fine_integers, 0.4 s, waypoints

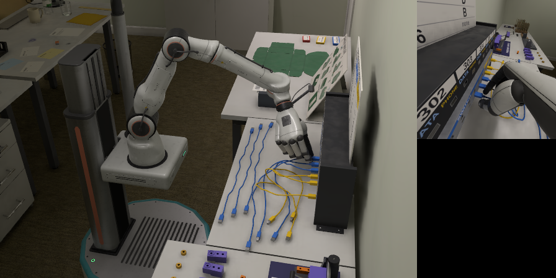R 724 -16 94, 49 0 -87, 0 -100 0, 6, tips 21 47 177, 22 86 178, 9 61 104, -14 57 93, -30 55 83. Base. Camera 744 -1514 1144, -22 81 -55, 97 24 -3
72423,-1596,9381,-30406,-68,-7880,550,2142,4671,17701,2209,8574,17797,931,6129,10401,-1382,5737,9260,-2995,5476,8271,0,0,0

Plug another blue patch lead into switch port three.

72182,-1588,9771,-30403,-65,-7887,512,2136,4747,17723,2184,8604,17816,832,6227,10521,-1386,5750,9323,-2997,5532,8458,0,-2,0
